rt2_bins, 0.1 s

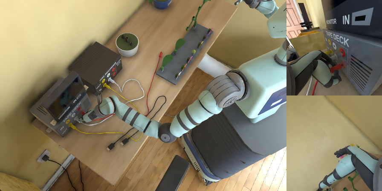R 489 -127 325, 7 99 12, 98 -9 19, 81, tips 13 -10 103, 18 89 104, 3 90 105. L 345 765 26, 54 25 -80, 39 -92 -2, 4, tips 14 -26 90, 16 -47 92, 5 -37 53. Base. Camera -211 701 1182, 41 -20 -89, -44 -90 0

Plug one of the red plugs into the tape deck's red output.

0 128 128 128 128 128 128 0 128 128 128 128 128 128 128 128 128 128 128 128 128 128 128 255 128 128 128 128 128 128 128 128 128 128 128 128
